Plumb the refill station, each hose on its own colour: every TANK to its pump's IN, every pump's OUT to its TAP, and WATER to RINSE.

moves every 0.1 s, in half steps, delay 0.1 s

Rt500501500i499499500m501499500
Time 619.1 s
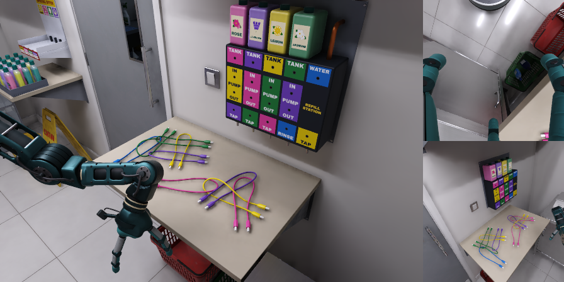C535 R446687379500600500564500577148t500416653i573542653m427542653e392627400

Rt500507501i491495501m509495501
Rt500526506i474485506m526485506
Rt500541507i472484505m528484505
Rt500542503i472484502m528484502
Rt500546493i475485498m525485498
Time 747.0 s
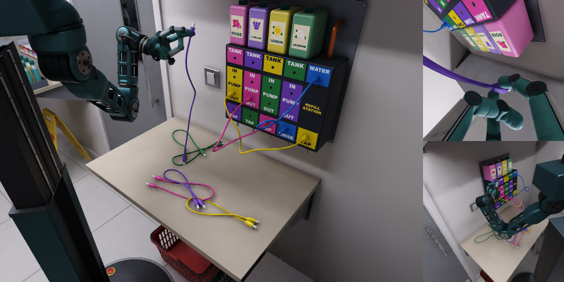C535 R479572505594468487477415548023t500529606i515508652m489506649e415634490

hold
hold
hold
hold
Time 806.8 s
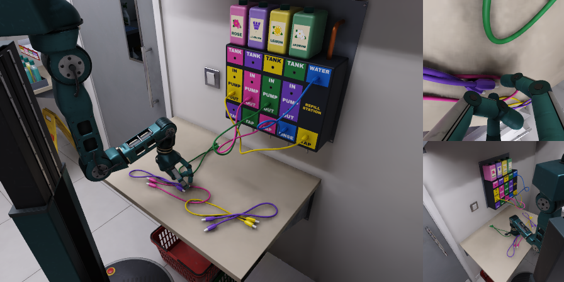C535 R470702463551583478582446482031t500530606i518511653m481511652e402655434

hold
R500506500500498500500
R498510500
R498512500
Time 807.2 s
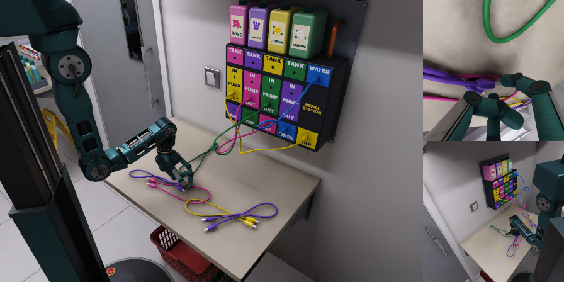C535 R470703463551583479582446483031t500529606i518511653m481511652e402655434

R498510500
R500508500
R500506500
hold
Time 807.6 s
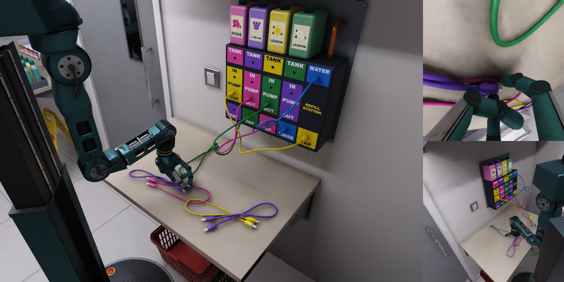C535 R469705463551583479582446483031t500530606i518511653m481511652e402655434

hold
hold
hold
Ri482489493m518490494
Ri478487486m522487487
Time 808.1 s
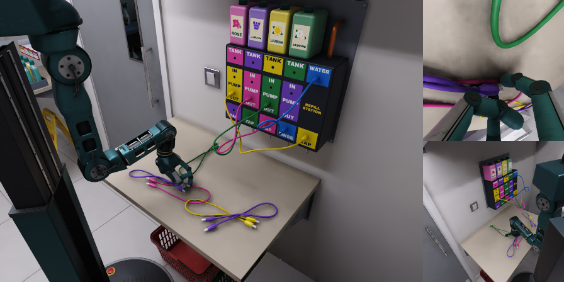C535 R469705463551583479582446483031t500530606i518511653m481511652e402655434

Ri478487486m522488486
Ri479488483m522488483
Ri479488483m521488483
Rm521488483
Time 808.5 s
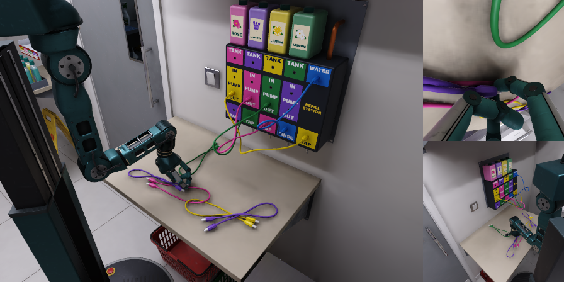C535 R469705463551583479582446483008t500530606i503502645m496502646e401655434

Rt500499498
Rt500497496
Rt500495498
Rt500495499
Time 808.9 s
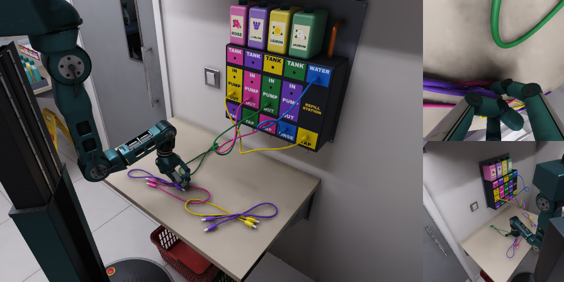C535 R469705463551583479582446483007t500528604i503502645m496502645e401655434

Rt500496497
Rt500498494
Rt500501493
Rt500505495
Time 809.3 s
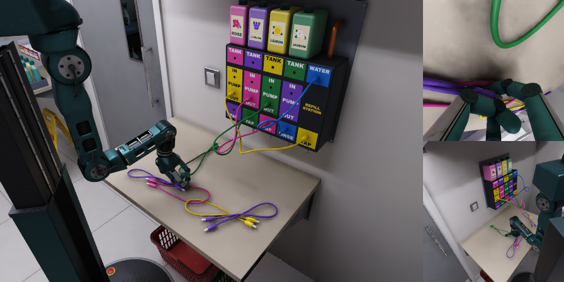C535 R469705463551584479582446483004t500523598i503502645m496502645e402655434

Rt500508500
Rt500505509
Rt500502511
Rt500499506
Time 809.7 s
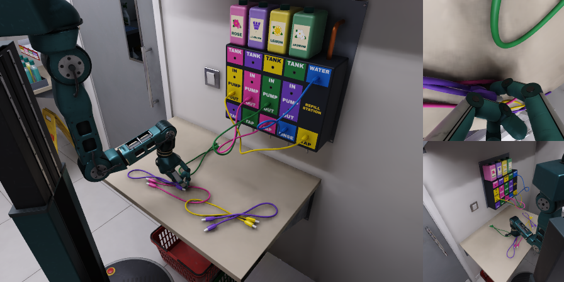C535 R469705463551583479582446483010t500531601i503502645m495503646e402655434

Rt500499502i485491491m516491491
Rt500499501i508505505m494504504
Rt500499500i512507506m490506504
Rt500500501i513508505m489506503
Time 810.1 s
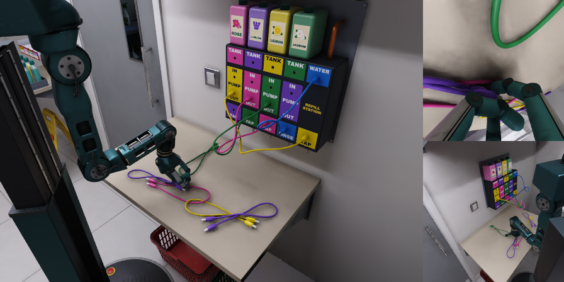C535 R469705463551583479582446483014t500530605i506504648m491505649e401655434

Rt500500501i510506504m492505503
Rm495503502
hold
hold
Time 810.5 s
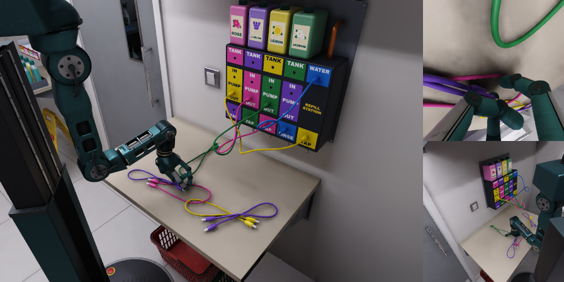C535 R469705463551583479582446483030t500529606i516509651m482510652e401655434

hold
hold
R500490500504500503500
R500480500505500503500
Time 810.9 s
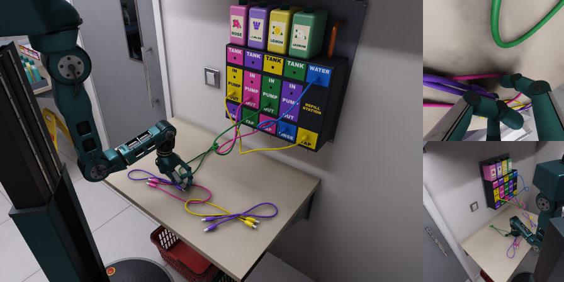C535 R469705463551584479582446483030t500529606i517510652m481511652e401655434

R490474500506502499500
R477476501503504495500
R465478503502504492500
R462482506502504492500
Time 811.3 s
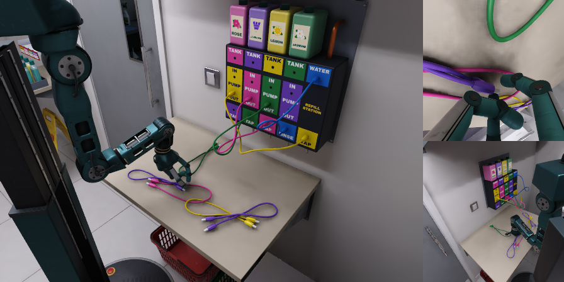C535 R466700463551584481581445480031t500529606i518510652m481511652e398655431

R466490507501504494500
R474498507499502496500
R487502505
hold
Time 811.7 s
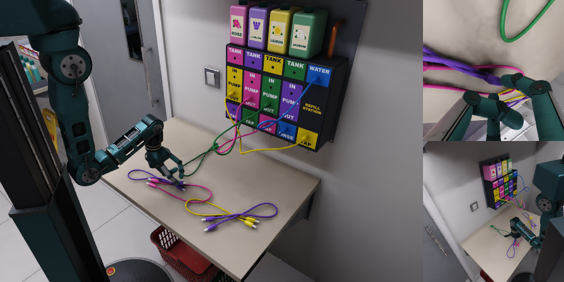C535 R460698464555581480578442478031t500529606i518510652m481511652e395654428

R500500500
hold
R500500500501500496500
R500506500499502487500
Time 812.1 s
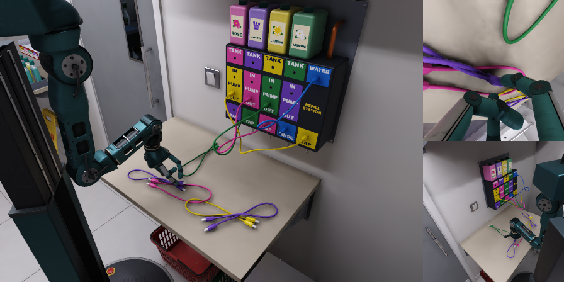C535 R460698464555581480578441478031t500529606i518510652m481511652e395654427

R500510502499504477500
R500512502499504475500
R500510502498504479500
R500512500499502487500
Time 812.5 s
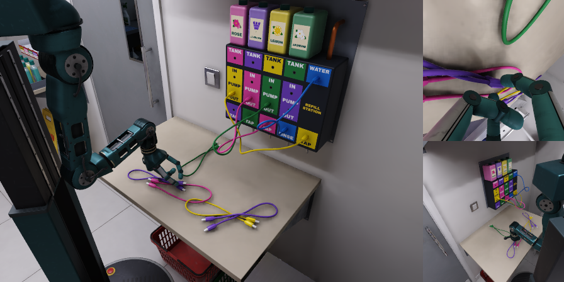C535 R460700465566571477567430477031t500529606i518511652m481511652e393653422

R502516500
R502514500
R502510500
hold
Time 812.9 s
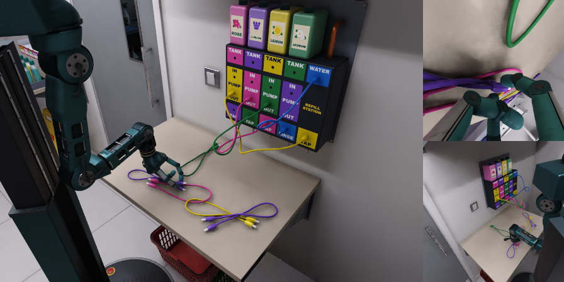C535 R461703465568570477566428477031t500529606i518511652m481511652e393653422

hold
hold
Ri482490494m517490495
Ri478487487m522487487
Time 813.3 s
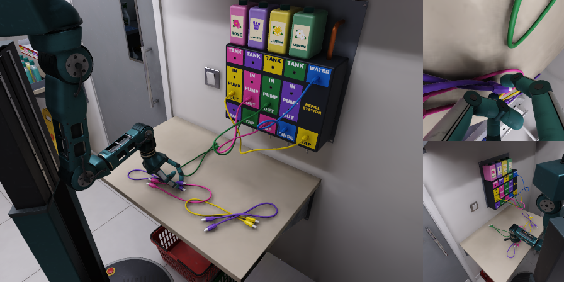C535 R461703465568570477566428477026t500529606i515509652m484509652e393653422

Ri478487485m523487485
Ri478487484m523487484
hold
hold
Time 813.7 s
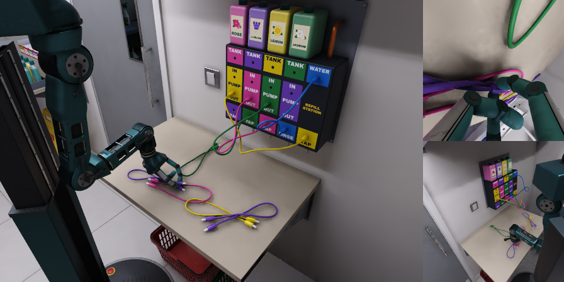C535 R461703465568570477566428477023t500529606i512507651m487508651e393653422

hold
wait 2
R502486509498500500500
R502472521497500495500
R493456552491496486500
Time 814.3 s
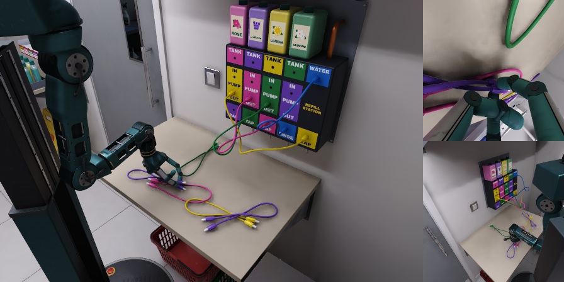C535 R461700466569569476565427478023t500529606i512507651m487508651e395653423

R480448577483490476500
R463444600483484464500
R449444608487478454500
R443440607492470449500
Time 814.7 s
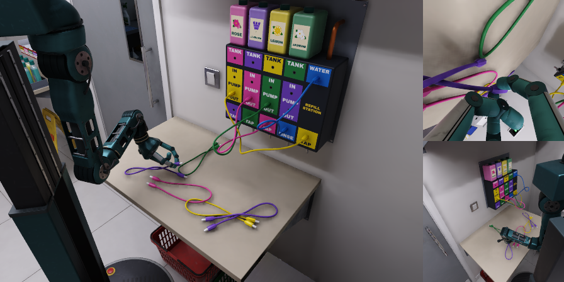C535 R455688485585548478547412492023t500529606i512507651m487508651e403655432

R446432601495462448500
R466424593490454449500
R491418584480450451500
R520418568465452454500
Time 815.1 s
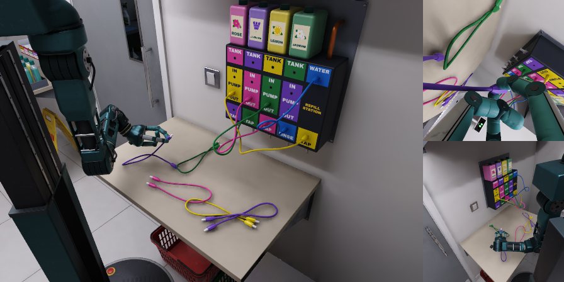C535 R448672505599513505512401509023t500529606i512507651m487508651e403655439

R543426550451458459500
R561436529440466465500
R571448511433474470500
R577464492427482477500
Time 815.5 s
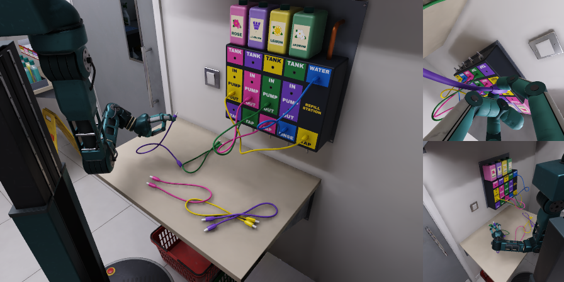C535 R459658513596495529481413546023t500529606i512507651m487508651e403655439

R578476478426488482500
R579486464422496490500
R577496453421500496500
R574504442422506502500
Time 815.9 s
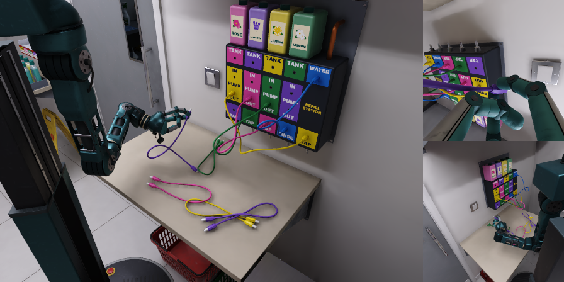C535 R475655507594504534472451582023t500529606i512507651m487508651e404655438

R569510433423510508500
R565512434425516517500
R563508444435522519500
R575484475468534506500
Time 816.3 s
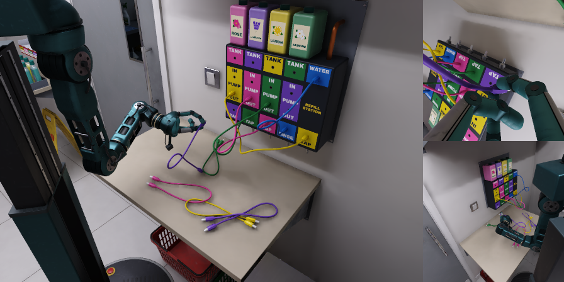C535 R487657495595525520481492598023t500529606i512507651m487508651e405655439

R589458504501542488500
R586450526517536477500
R573460532519524479500
R548476526511510486500
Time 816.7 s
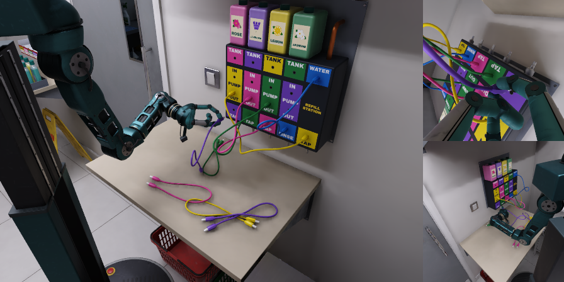C535 R504649495598518496505493600023t500529606i512507651m487508651e415651456

R527488518506504493500
R509496508
R502498502
R500500502
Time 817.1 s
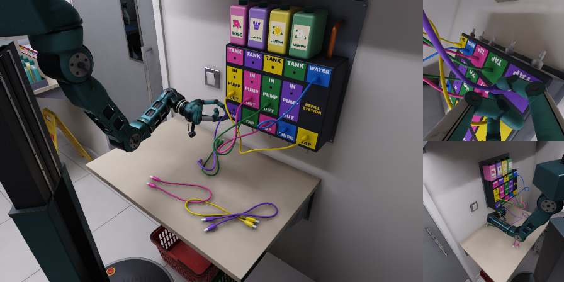C535 R509647498599513493508489599023t500529606i512507651m487508651e420648464

hold
hold
hold
hold
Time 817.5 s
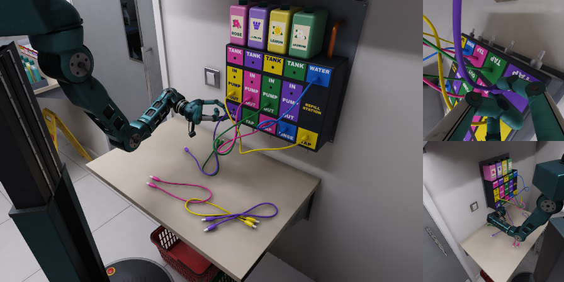C535 R509647498599513493508489599023t500529606i512507651m487508651e420648464

hold
hold
hold
hold
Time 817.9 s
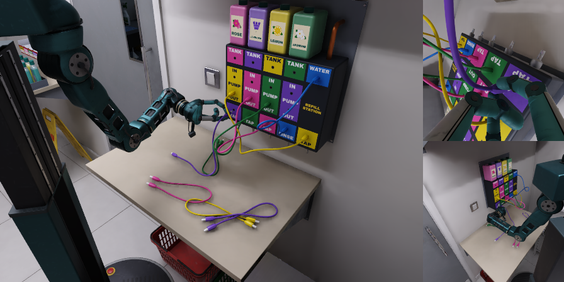C535 R509647498599513493508489599023t500529606i512507651m487508651e420648464

hold
hold
hold
hold
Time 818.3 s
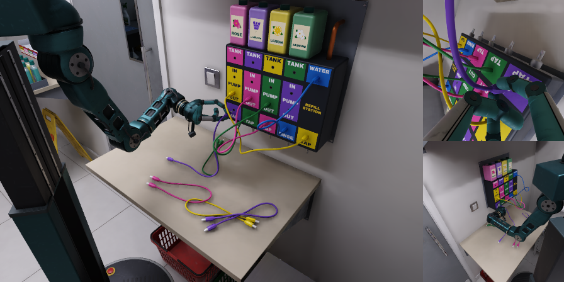C535 R509647498599513493508489599023t500529606i512507651m487508651e420648464

hold
hold
hold
hold
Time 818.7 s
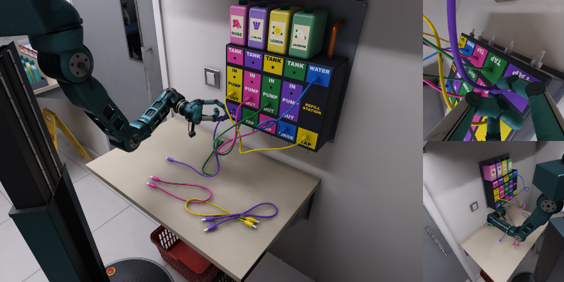C535 R509647498599513493508489599023t500529606i512507651m487508651e420648464

hold
hold
hold
R505498507500498502500
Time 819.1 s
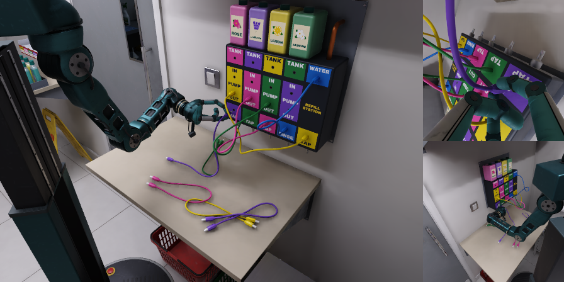C535 R509647498599513493508489599023t500529606i512507651m487508651e420648464

R508496512499498504500
R511498515
R509500514
R510500512
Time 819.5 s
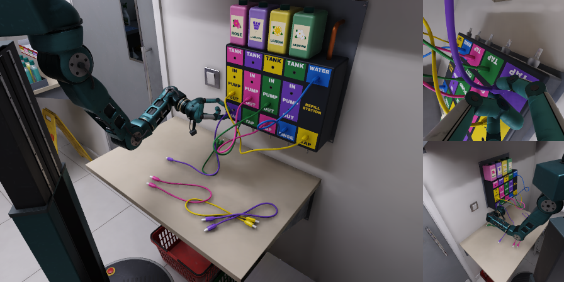C535 R511647501599515494508490599023t500529606i512507651m487508651e422647466

R508500510
R507500508
R506500509
hold
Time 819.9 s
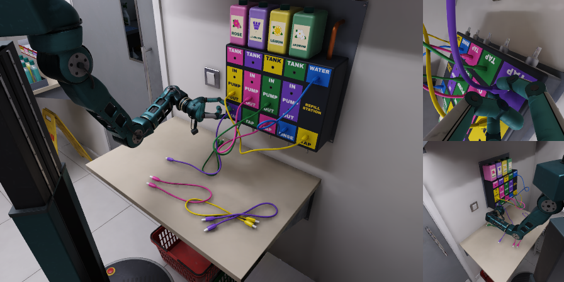C535 R512646502599515494508490599023t500529606i512507651m487508651e423646467

hold
hold
R513502515498498502500
R520502523
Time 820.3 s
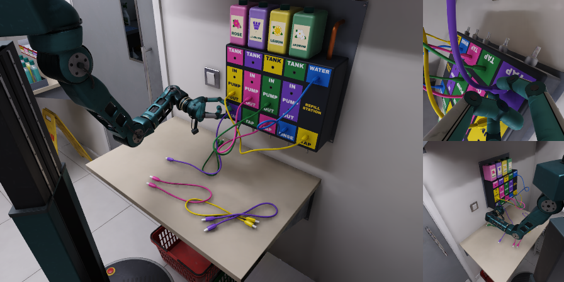C535 R513647503599515494508490599022t500529606i512507651m487507650e424645468

R520500523
R517500524500496500500
R518502522
hold
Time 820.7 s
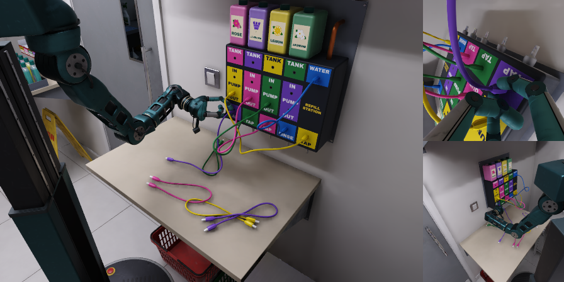C535 R514647504599515494508491599022t500529606i512507650m487507650e425644470

hold
hold
hold
hold
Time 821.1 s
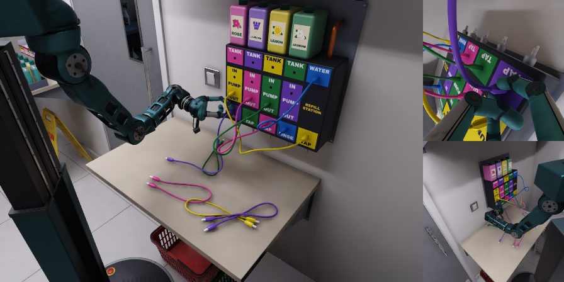C535 R514646504599515494508491599022t500529606i512507650m487507650e425644470

R510502512
R505502507502498500500
R500502502502500498500
R496500497
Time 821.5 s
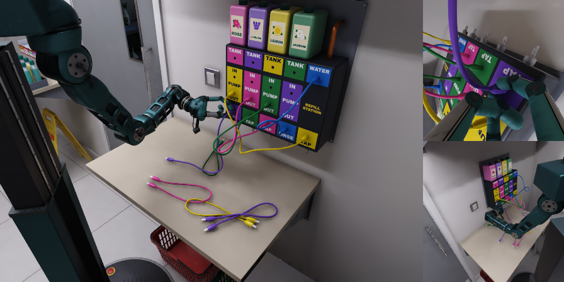C535 R514647504599515494507490599022t500529606i512507650m487507650e424645469

R496500497500500500500
hold
hold
Ri511507499m489506499
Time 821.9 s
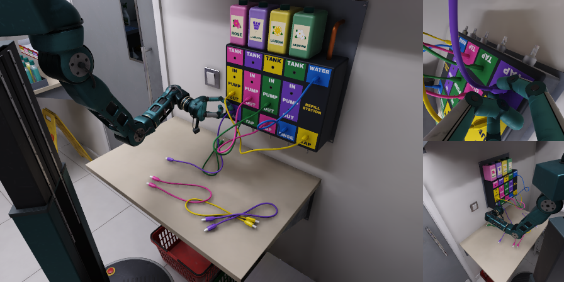C535 R513646504599515494507490599023t500529606i513507651m487508651e424645469

Ri511506498m489506498
R498500500i511506497m489506497
Ri509505500m491505500
Ri502501503m498501503
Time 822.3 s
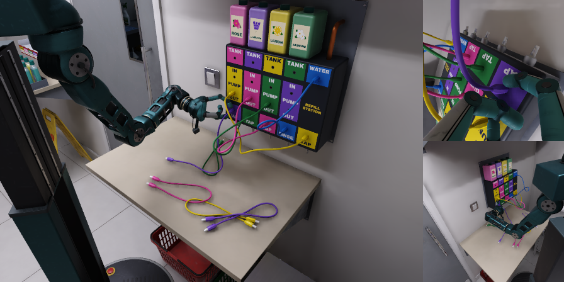C535 R513647504599515494508490599040t500529606i524514648m476514648e424645469

Ri499499504m501499504
Rm503498503
hold
hold
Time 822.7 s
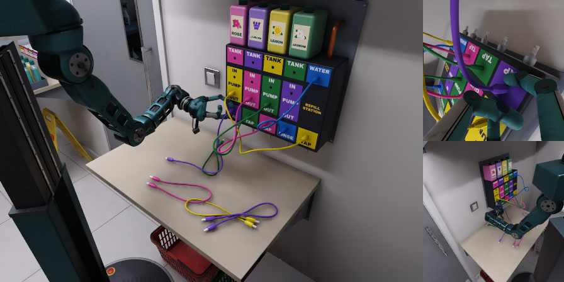C535 R513647504599515494507490599038t500529606i523513652m477513652e424645469

Rm501499500
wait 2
R487496505
R467490511
R435474517498496502500
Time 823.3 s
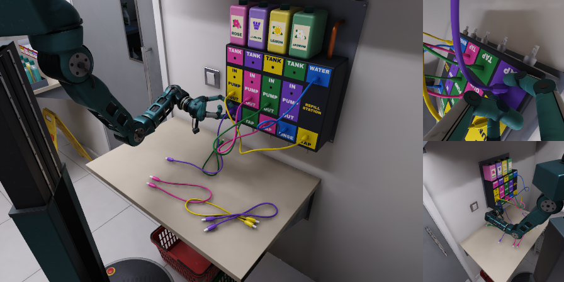C535 R512646504599515494507490599037t500529606i523513652m478513652e422645469

R408466519497490505500
R390488509492478521500
R386522497488468538500
R402564488483460552500
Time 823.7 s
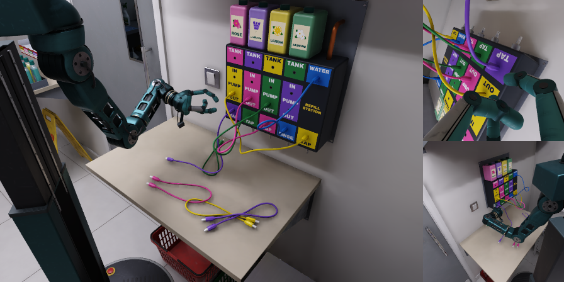C535 R492643507597525504497494600037t500529606i523513652m478513652e413650462

R421590487479458559500
R432602492477456563500
R437598497479456563500
R445590501479454563500
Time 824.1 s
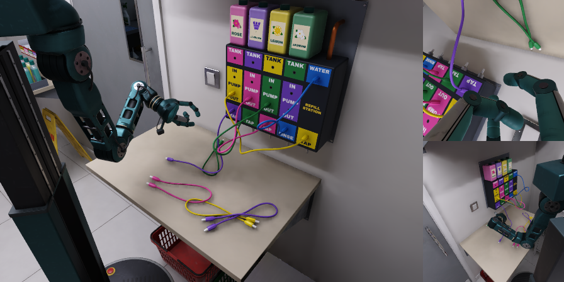C535 R475662506574563524468501595037t500529606i523513652m478513652e408653451

R452580504477454563500
R456572505477454563500
R456570503479454561500
R453568498483452560500
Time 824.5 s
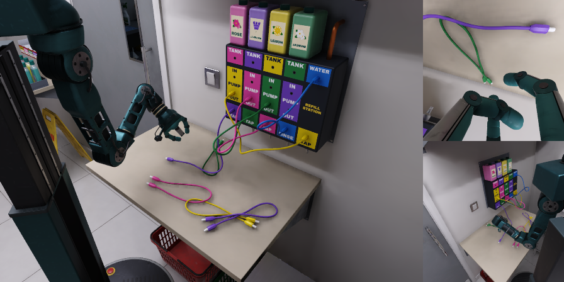C535 R464679507530591528440495580037t500529606i523513652m478513652e411653450

R450566494486454558500
R455556492489460551500
R462544494493466542500
R474530497496476528500
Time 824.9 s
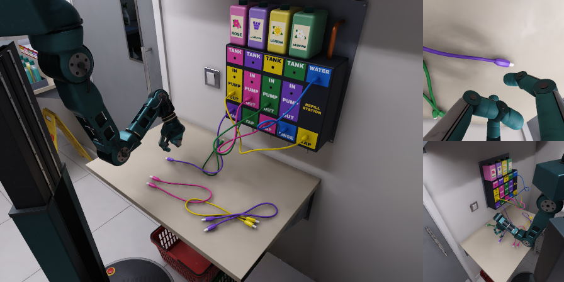C535 R453692505486597522424475560037t500529606i523513652m478513652e414653451

R484520497497486516500
R494508499498494508500
R498502500
hold
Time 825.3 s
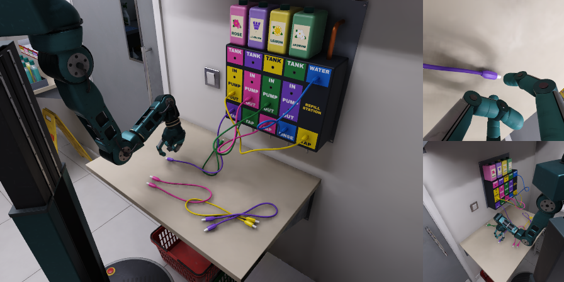C535 R450695505473594518422467553037t500529606i523513652m478513652e415652452

hold
R502510498
R505520497500500498500
R507526495
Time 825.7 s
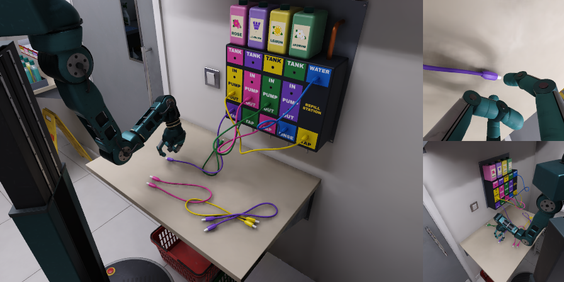C535 R450697505473595518422468553037t500529606i523513652m478513652e415652451

R507528495
R507526495
R507524495
R507518495
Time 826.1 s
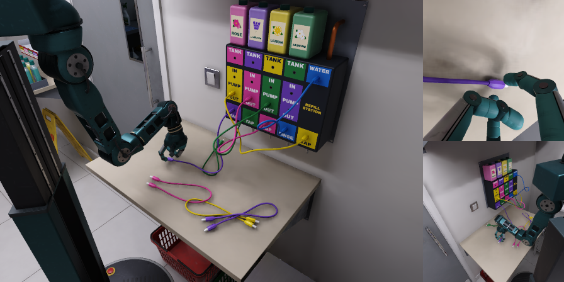C535 R452703504473595518422468553037t500529606i523513652m478513652e414653450

R505512497
hold
R500502500
hold
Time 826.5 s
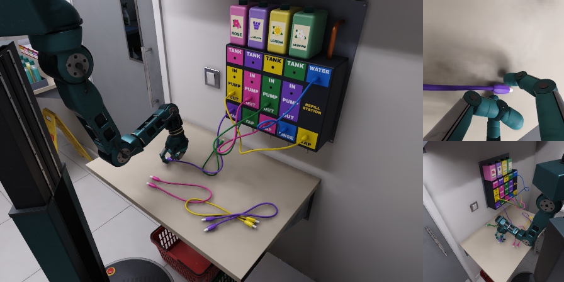C535 R452705503474595518422468553037t500529606i523513652m478513652e414653450

hold
Ri491495500m509495500
Ri481489493m521488491
Ri479488489m522487488
Ri478487485m522487485
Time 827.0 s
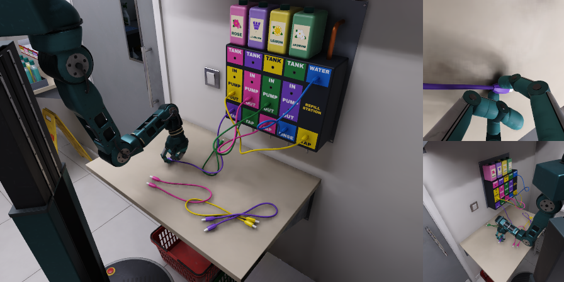C535 R452705503474595518422468553023t500529606i514508650m488507650e414653450

Ri478487484m522487484
hold
hold
hold
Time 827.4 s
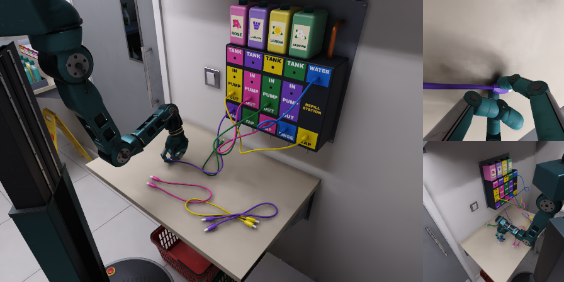C535 R452704503474595518422468553023t500529606i514508650m488507649e414653450

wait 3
R502484500
R508464500501502496500
R528434496504506489500
R547412489506508481500
